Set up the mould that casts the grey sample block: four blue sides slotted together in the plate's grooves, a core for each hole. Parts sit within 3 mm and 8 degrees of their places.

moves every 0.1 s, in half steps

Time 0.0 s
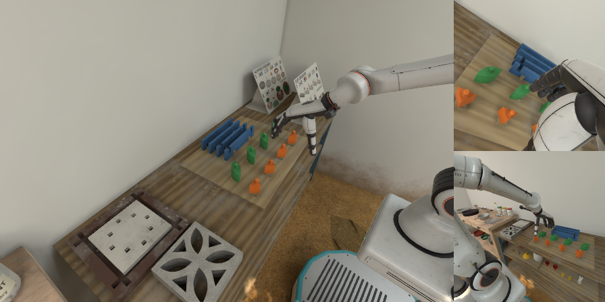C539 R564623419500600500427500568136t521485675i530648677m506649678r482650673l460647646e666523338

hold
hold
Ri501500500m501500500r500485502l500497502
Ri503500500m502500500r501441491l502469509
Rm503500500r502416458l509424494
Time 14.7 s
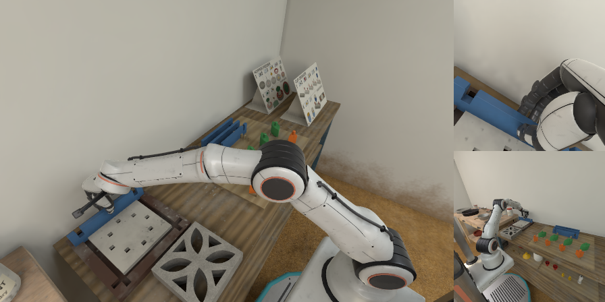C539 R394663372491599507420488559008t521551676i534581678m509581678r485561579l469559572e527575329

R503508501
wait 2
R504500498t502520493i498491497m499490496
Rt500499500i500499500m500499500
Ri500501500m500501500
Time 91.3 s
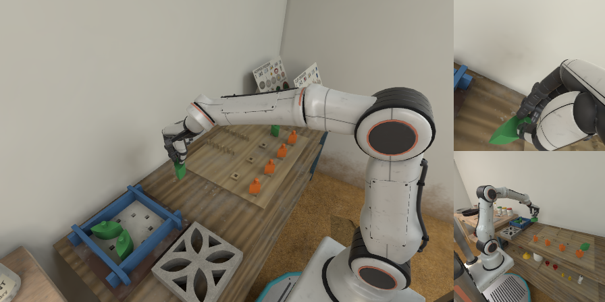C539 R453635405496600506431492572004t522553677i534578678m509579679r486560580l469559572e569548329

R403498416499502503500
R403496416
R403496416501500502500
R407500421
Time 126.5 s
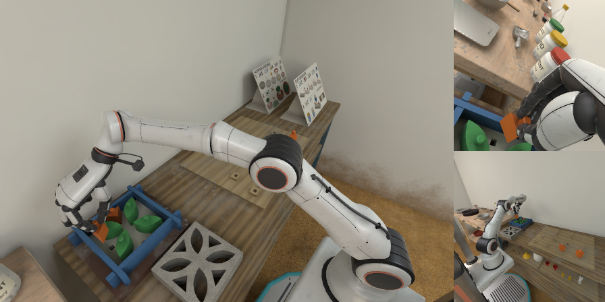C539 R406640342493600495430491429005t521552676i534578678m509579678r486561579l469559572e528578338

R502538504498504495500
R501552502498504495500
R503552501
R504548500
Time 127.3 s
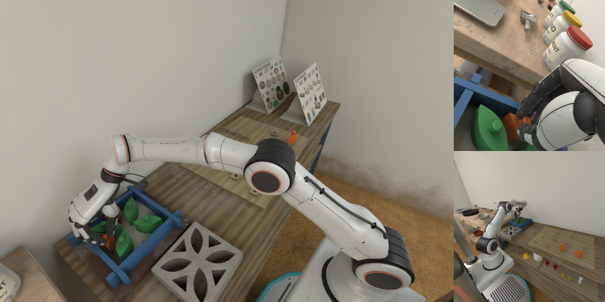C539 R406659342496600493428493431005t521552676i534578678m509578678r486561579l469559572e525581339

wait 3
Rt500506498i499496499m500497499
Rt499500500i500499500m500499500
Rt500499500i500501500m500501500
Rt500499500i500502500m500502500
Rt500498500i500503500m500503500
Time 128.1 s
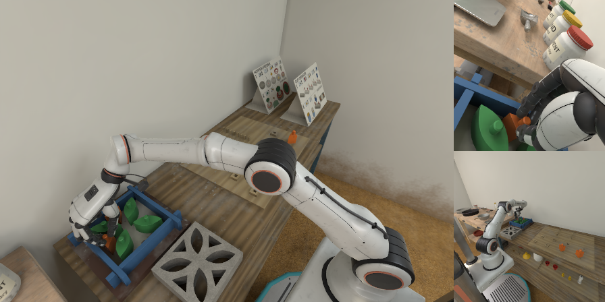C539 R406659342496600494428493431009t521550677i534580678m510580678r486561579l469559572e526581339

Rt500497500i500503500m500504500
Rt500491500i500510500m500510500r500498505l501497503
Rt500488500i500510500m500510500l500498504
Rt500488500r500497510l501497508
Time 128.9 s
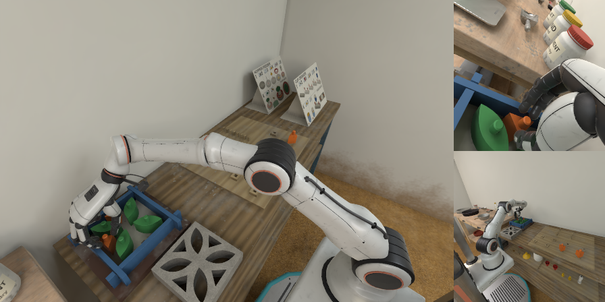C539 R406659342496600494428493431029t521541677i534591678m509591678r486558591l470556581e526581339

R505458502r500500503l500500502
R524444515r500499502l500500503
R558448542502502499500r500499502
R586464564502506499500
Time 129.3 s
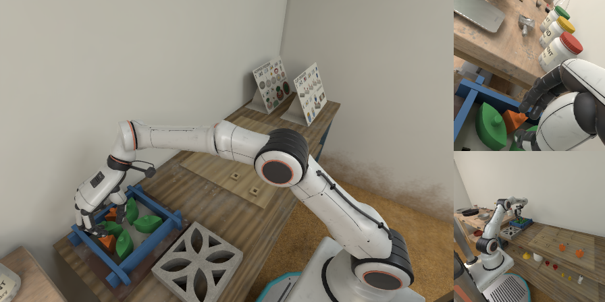C539 R414649349496600495427493431028t521542677i534591678m509592678r486557594l469556584e531575339

R604482574499508498500l501499501
R609496576499510498500
R610500578499512498500
R607500577501514497500
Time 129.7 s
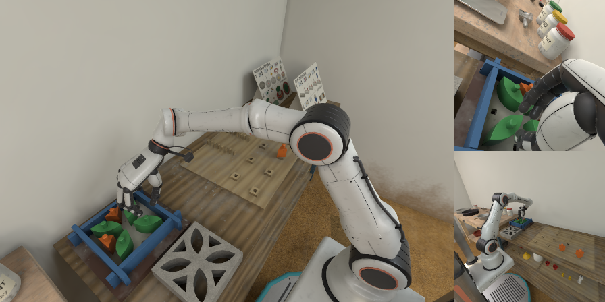C539 R437647365494600495422492438028t521542677i534591678m509591678r486557594l470555585e548561341

R611500580500514496500
R610500578500514496500
R608500579501514497500
R608500579501512497500
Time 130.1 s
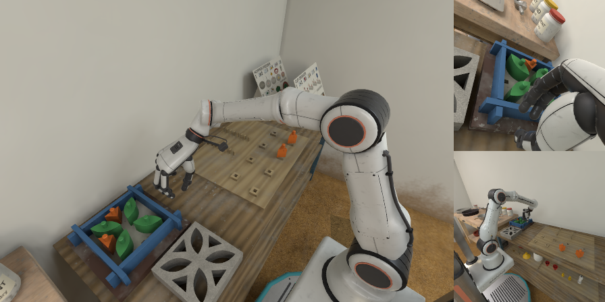C539 R460647382493600496415492447028t521542677i534591678m509591678r486557594l470555585e562554341

R610500578500512496500
R610500578502514495500
R608500579502514495500
R608500579501514497500
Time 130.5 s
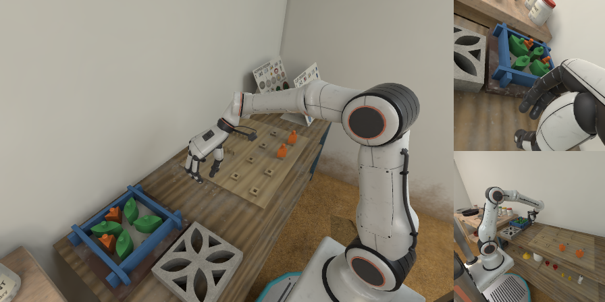C539 R484647400493600497410493457028t521542677i534591678m509592678r486557594l470555585e573551342

R608502579501514497500
R607500577500514496500
R607500577500514496500
R608500579501514497500
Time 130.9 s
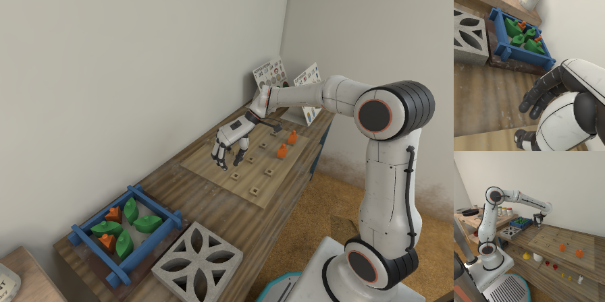C539 R508647417493600498406493467028t521542677i534591678m509591678r486557594l470555585e580550344

R611502580501514497500
R607502577501514497500
R608500579501514497500
R605500578501512497500
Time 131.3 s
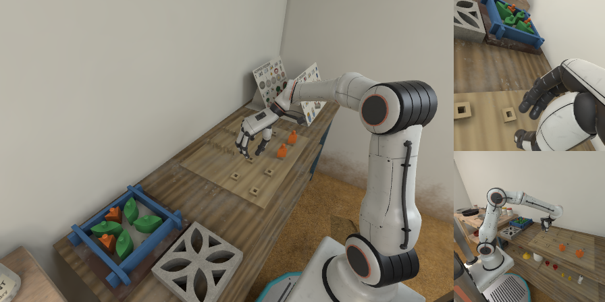C539 R531647434492600499403492477028t521542677i534591678m509591678r486557594l470555585e586551350

R605500578501514497500
R607502577501514497500
R608500579501512497500
R605502578501510497500
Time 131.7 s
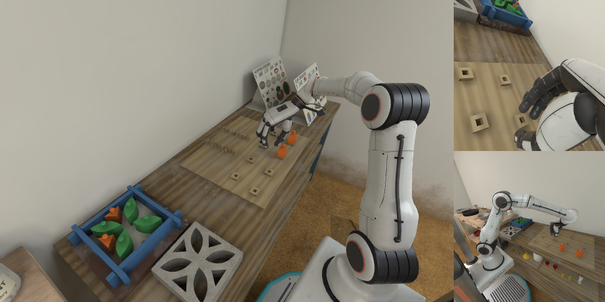C539 R555647451492600499401492487028t521542677i534591678m509591678r486557594l470555585e592556360

R598508572501508497500
R581518558
R555528539501502497500
R530526522
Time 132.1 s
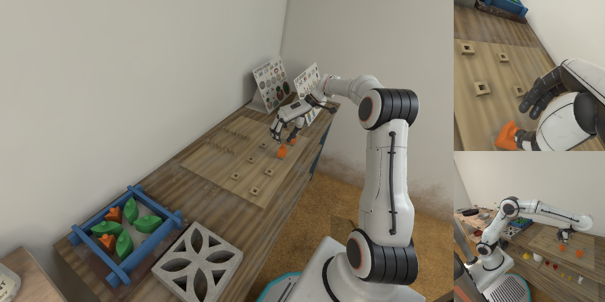C539 R570652462492600499401492490028t521542677i534591678m509591678r486557594l470555585e598564371

R510514507
hold
hold
hold
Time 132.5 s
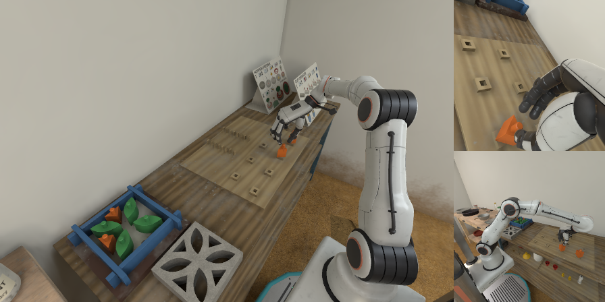C539 R571653463493600499401493490028t521542677i534591678m509591678r486557594l470555585e599565372

R501498497
hold
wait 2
R500510496t500505500i499494500m500495500
R500522496
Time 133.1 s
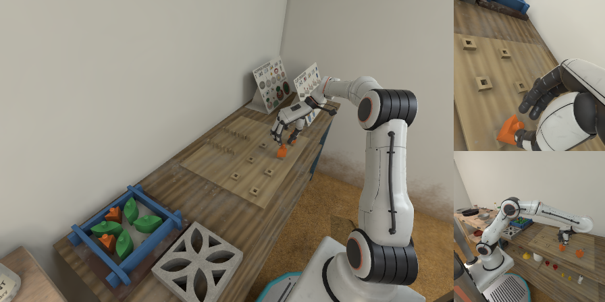C539 R571655462493600500401493490023t521544677i534588679m509589678r486557594l470555585e599564372

R499528498i500494500m500495500
R499524498t500504500i500494500m500495500
R501514497t500504500i500494500m500495500
Rt500504500i500493500m500495500
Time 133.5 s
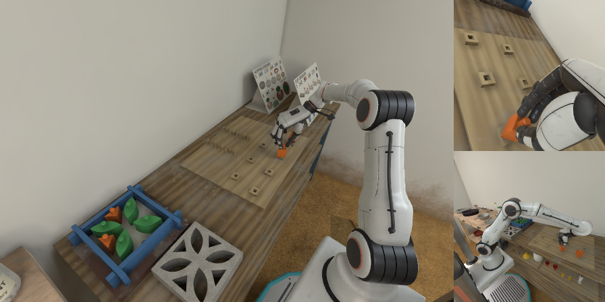C539 R571659463493600500401493490011t521549677i534581679m509583678r486557594l470555585e599566373

Rt500504500i500493499m500495500
Rt500504500i500493499m500495500
Rt500499500i500499500m500495500
Rt500504499i499498499m500499499r500500499l500500499
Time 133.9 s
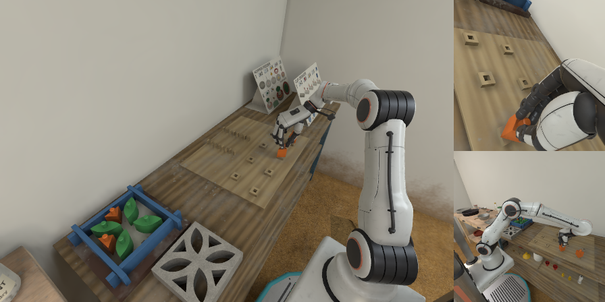C539 R571659463493600500401493490007t521549677i534576679m509578679r486557594l470555585e599566373

Rt501509497i499496498m500498498r500500497l500501497
Rt501512497m500498498r500500496l501500496
Rt501510497m500496498r500500496l501501496
R499494498i498495499m500495498r500500496l501501496
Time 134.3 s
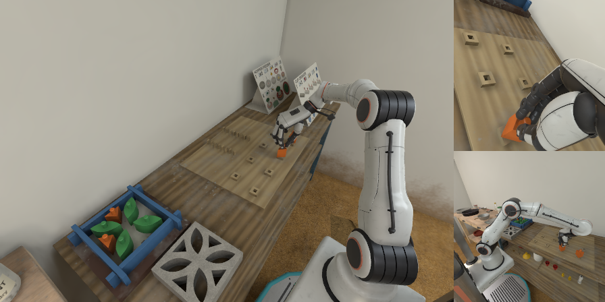C539 R571659463493600500401493490005t521552676i534576678m509580678r486557590l470556580e599566373

R499474498r500500496l501501496
R498446496500502500500r500500496
R489418490500504500500r499501496l500501497
R476402480500508500500r499501496l500501497
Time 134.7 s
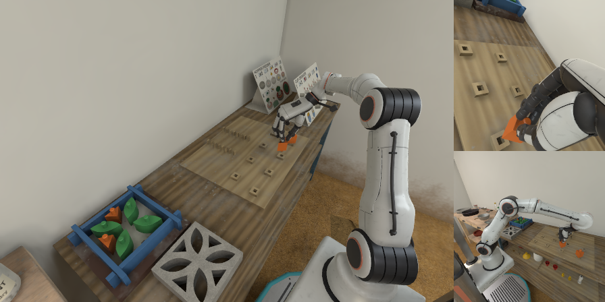C539 R569646462493600500401493492005t521551676i534576679m509579678r486557585l470557576e598563369

R446414463499518498500
R418438445499528498500i499495498r500501497l500501497
R401466431501532497500t502511497
R397488428502534499500t502512496i499494497m500494497r500502498l500501498
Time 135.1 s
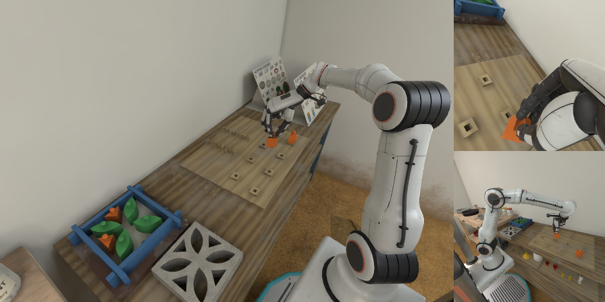C539 R551635450495600501401495513005t521551676i534576678m509579678r486558581l469559573e593552352

R395498427501536502500t502513496r499502498l500501499
R395498429501538502500
R395498429503538501500i498494498m499494497r499502499
R397500428503536501500r500502499
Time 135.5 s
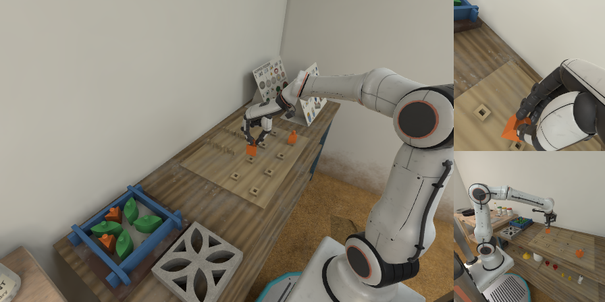C539 R527635435496600502409496541004t521552676i534576678m509579678r485560580l469560572e590545331

R404500434503532501500
R411498439503530501500
R420498444503528501500
R430500452503524501500
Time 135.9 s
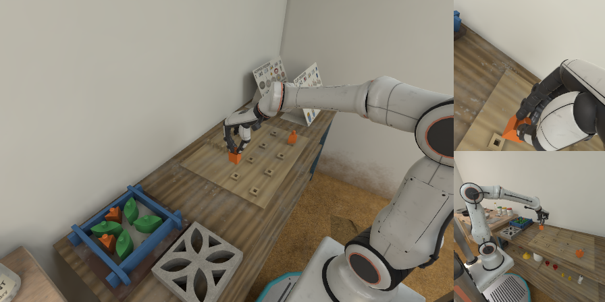C539 R508635423498600504420496560004t521552676i534576678m509579678r486561579l469560572e591544319

R435500457502522504500
R436498456502522504500
R436496456501520502500
R439498457501520502500
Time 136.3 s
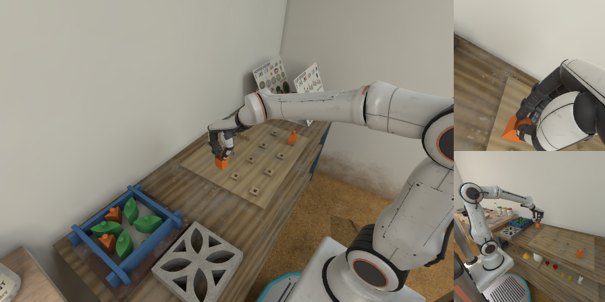C539 R494635413498600505431495573004t521552676i534576678m509579678r486561579l469560572e591544317

R438500460501522502500
R435498457503522501500
R428498453503524501500
R422498449501526502500
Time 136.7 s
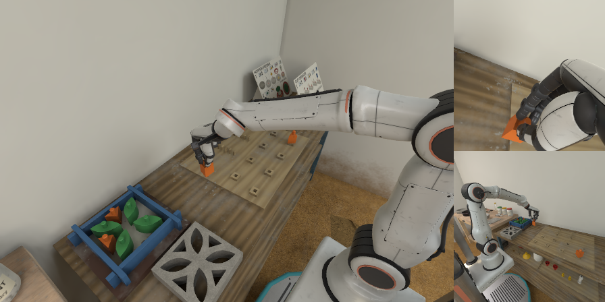C539 R478635404498600507446493584004t521552676i534576678m508579678r486561579l469560572e587544319

R413498443501530502500
R401498435501534502500
R394498431501536502500
R394500431501536502500
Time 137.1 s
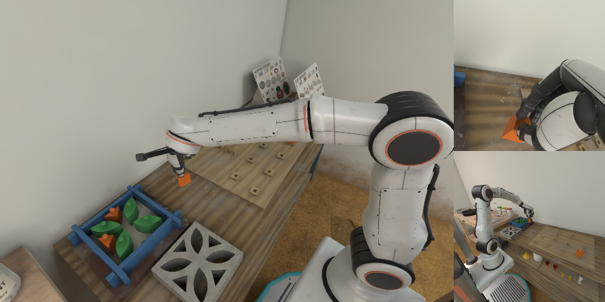C539 R456634390498600508470492595004t521552676i534576678m508579678r486561579l469560572e571547323

R394500431503532501500
R397500432500526500500
R406504437500518500500
R415510444500508500500
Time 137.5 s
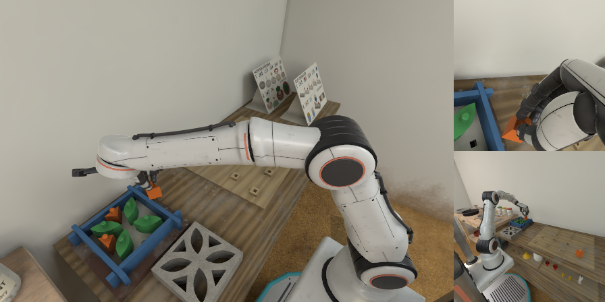C539 R433635375500599510488490599004t521552676i534576678m508579678r486561579l469560572e547557322

R441516461498502501500
R462520475
R485514491
hold
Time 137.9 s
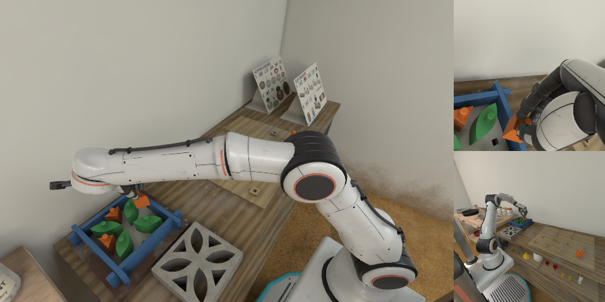C539 R426639370500600509488491599004t521552676i534576678m508579678r486561579l469560572e537564320

hold
Rt501508498i499496499m500496498
hold
hold
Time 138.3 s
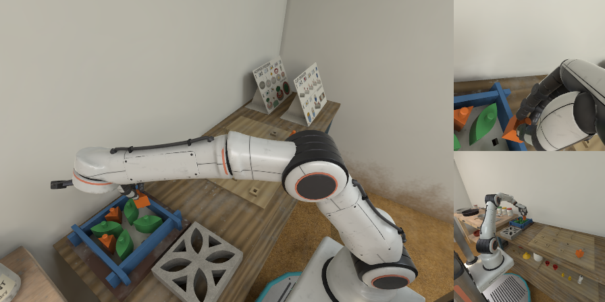C539 R426639371500600509488491599005t521551676i534576678m509579678r486561579l469560572e538564321

R503498503
hold
hold
R504496500
hold
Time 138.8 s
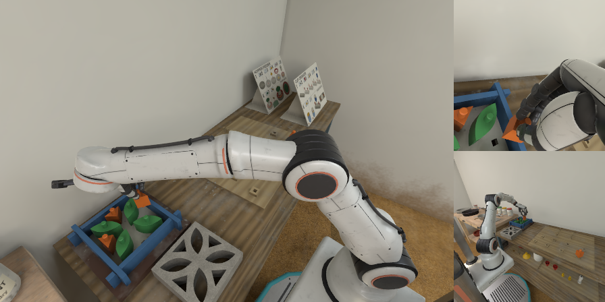C539 R426639371500600509488491599005t521551676i534576678m509579678r486561579l469560572e538564321

R503508501499502503500
R503528501497508503500
R503544503497508503500
R503552503
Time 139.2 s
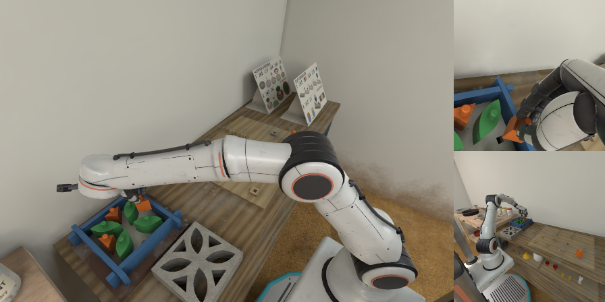C539 R426647371498600508492492599005t521551676i534576678m509579678r486561579l469560572e537565321

R503550501t501510497i499495498m500495498
R504546498t502511497i499494498
R504540498t501510497i499495498
R503532501t501509497i499496498
